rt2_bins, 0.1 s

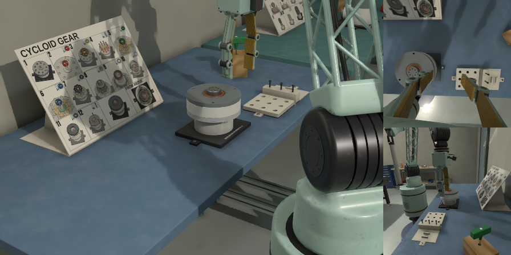R -239 -608 158, 2 0 -100, -97 -24 -2, 96. Base. Camera 691 471 653, -52 -74 -44, -81 58 -2

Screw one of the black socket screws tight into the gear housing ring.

0 107 122 123 128 129 145 174 128 128 128
